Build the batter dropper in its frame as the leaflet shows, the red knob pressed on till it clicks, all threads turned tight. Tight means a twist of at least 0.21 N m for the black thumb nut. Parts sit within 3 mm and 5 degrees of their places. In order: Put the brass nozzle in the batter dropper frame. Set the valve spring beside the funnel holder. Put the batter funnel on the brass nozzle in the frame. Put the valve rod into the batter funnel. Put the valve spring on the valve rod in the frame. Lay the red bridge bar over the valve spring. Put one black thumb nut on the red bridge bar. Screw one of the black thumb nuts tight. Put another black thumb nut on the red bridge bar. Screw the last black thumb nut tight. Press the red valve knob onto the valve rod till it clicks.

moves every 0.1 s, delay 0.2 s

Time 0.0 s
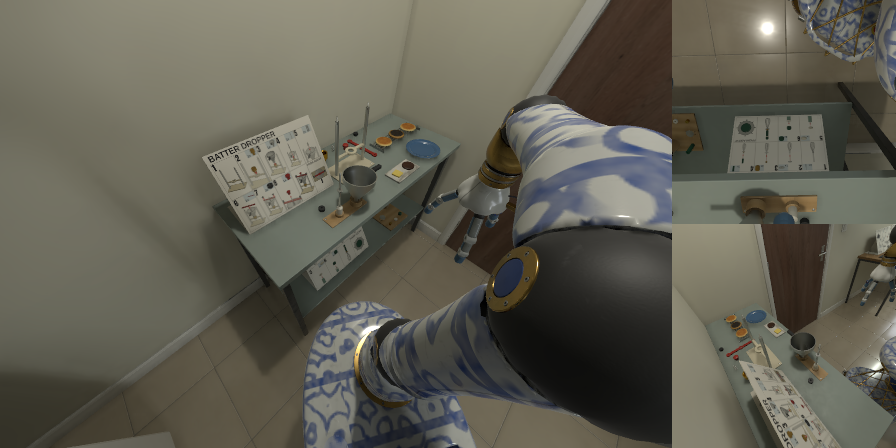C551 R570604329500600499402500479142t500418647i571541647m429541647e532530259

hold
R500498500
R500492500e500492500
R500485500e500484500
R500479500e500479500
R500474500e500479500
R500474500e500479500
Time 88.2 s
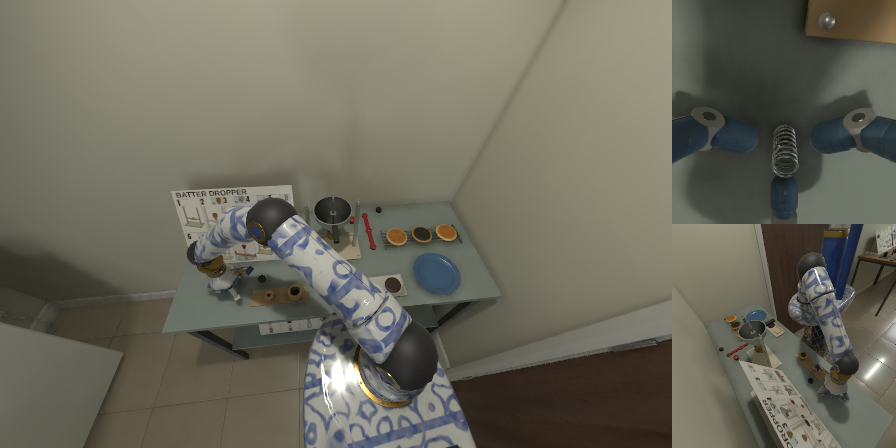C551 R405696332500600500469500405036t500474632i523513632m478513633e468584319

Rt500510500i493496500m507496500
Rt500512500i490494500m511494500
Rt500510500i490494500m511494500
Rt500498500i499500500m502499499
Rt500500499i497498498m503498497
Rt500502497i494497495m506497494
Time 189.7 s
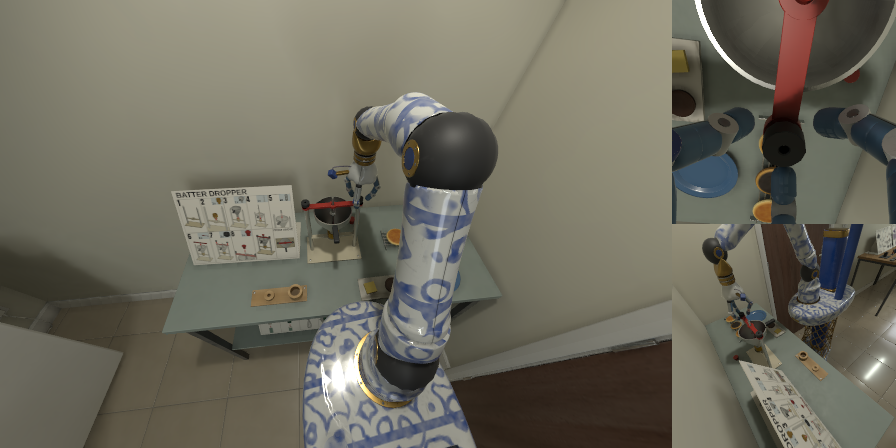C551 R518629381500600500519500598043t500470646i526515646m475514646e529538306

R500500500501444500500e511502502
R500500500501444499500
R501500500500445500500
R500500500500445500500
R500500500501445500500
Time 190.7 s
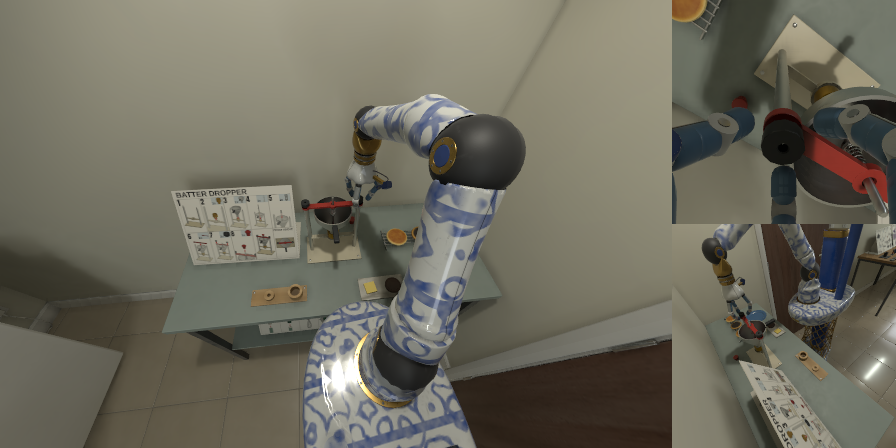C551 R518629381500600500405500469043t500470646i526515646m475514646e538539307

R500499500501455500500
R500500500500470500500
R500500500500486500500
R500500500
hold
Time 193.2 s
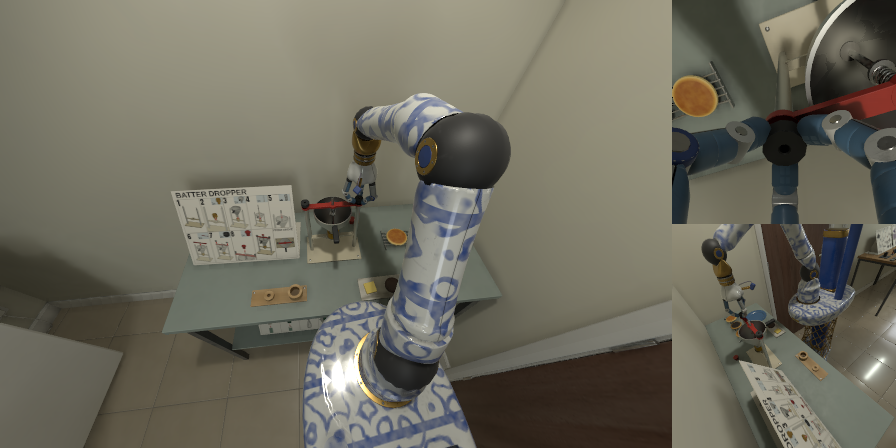C551 R518629381500600500435501576020t500482645i517509645m485509644e534539307

R499498499499555500500
R499498499499556500500
R499498500500555500500
R499498500500555500500
R499498500500555500500i465482471m531478472
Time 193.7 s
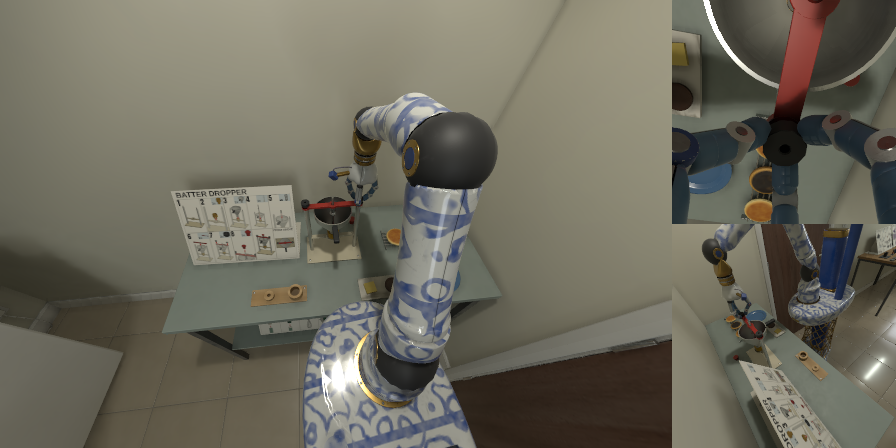C551 R518629381500600500532500595020t500482645i517509645m485509644e529538306

R499498500500555501500
R499498500500556501500
R499498500499555500500e497500500
R499498500499555500500
R500498500500555500500
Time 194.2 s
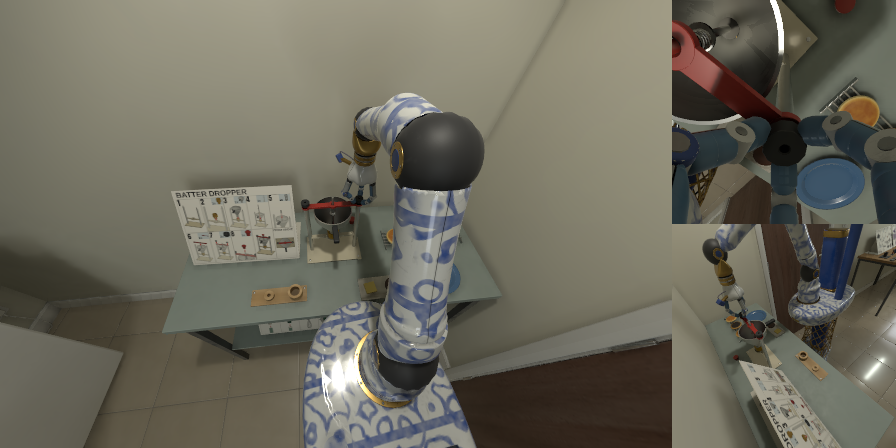C551 R518629381500600500598500521020t500482645i516509645m485509644e526538305

R500498500500556500500
R500498500500556500500
R500498500500554500500
R500498500500547500500
R500498500500538500500
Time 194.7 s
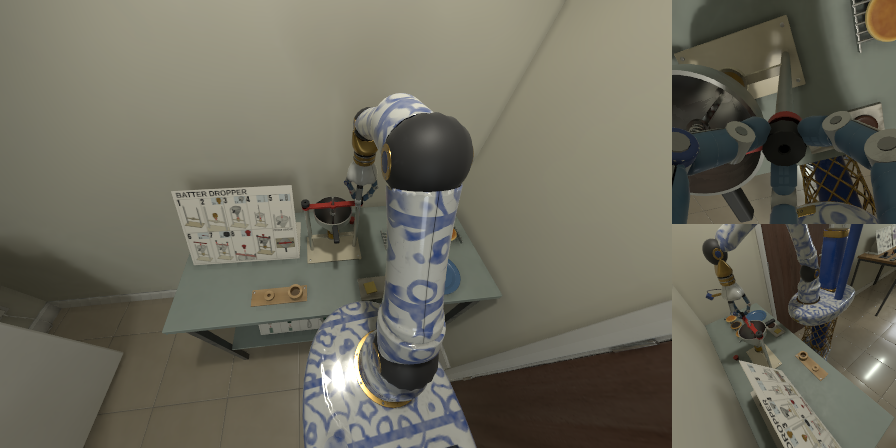C551 R518629381500600500568500427020t500482645i516509645m485509644e523538305

R501498500500522500500
R501498500500508500500
Rt500526484i467482474m530480475
Rt500521488i473485481m524483482
Rt500515493i480489488m517487489
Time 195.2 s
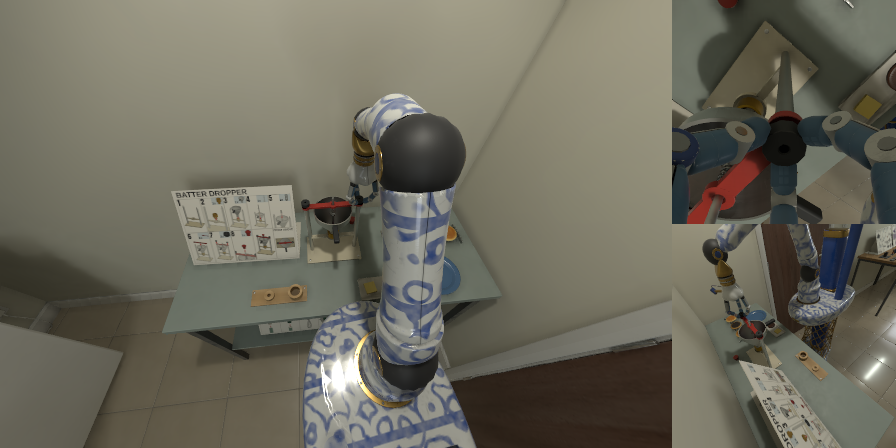C551 R518629381500600500528500404020t500482645i516509645m485509644e521538305

Rt500505498i493496497m506495497
Rt500500499i500501500m501500500
Rt500499500i501501500m500501500
R500499500t500499499i501501499m500500499
Rt500499499i501501499m499500499
Rt500495500i505503500m495503500
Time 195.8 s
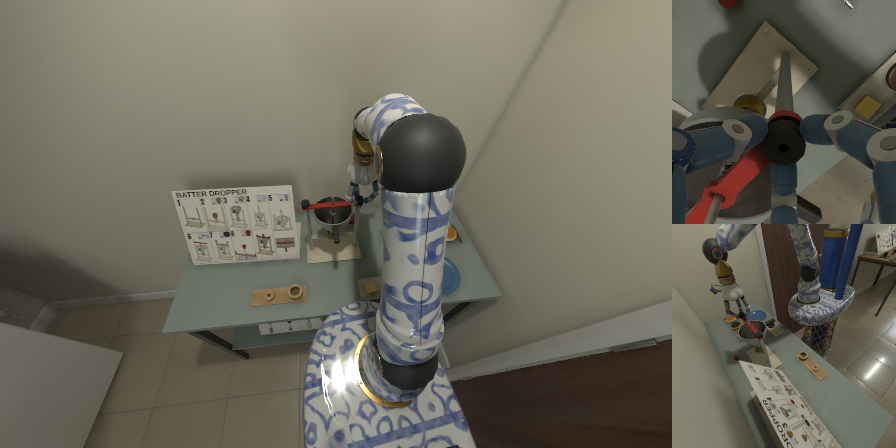C551 R518629381500600500528500404025t500479645i518511645m482510646e521538305

Rt500493501i506503501m492504501
Ri506503501
Rt500496501i504502501
R500500500500497500500
R500500500500481500500
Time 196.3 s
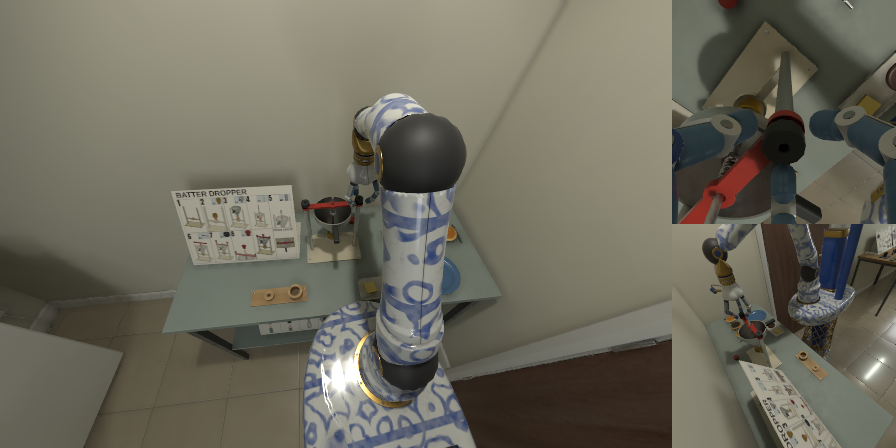C551 R518629381500600500528500404040t500472646i524514646m475514646e521538305

R500500500500464500500
R500500500500453500500
R500500500500447500500
R500500500501445500500
R500499500501445500500
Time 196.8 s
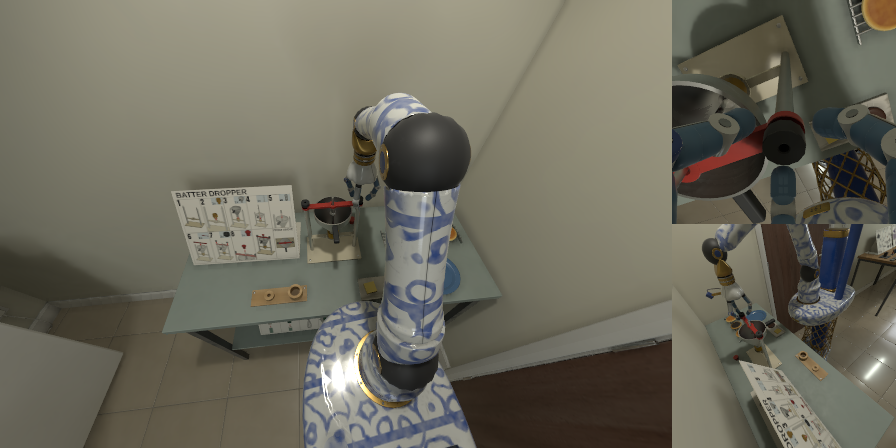C551 R518629381500600500575500434043t500471646i525515646m474514646e522538305

R500499499501445500500
R501500500500445500500
R501500500500445500500
R500500500500445500500
R500500500501445500500e510501501
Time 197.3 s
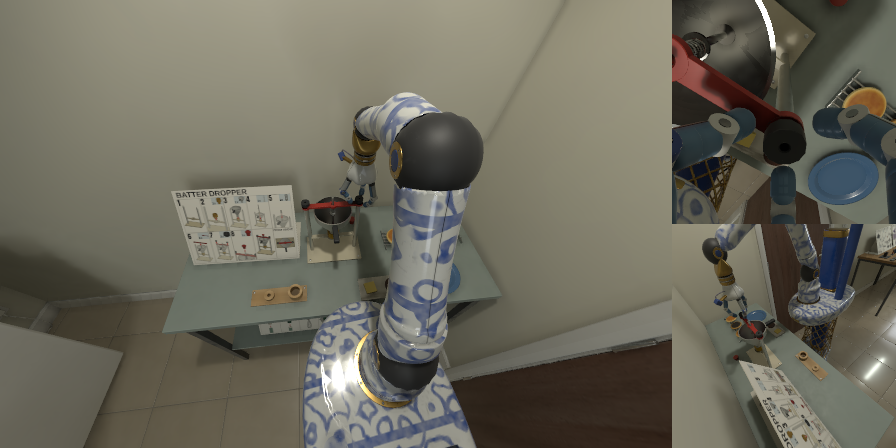C551 R518629381500600500595500531043t500471646i525515646m474514646e525538305

R500500500501445500500
R500500500501444500500
R499500500500444500500
R500500500500445500500
R500500500501445500500
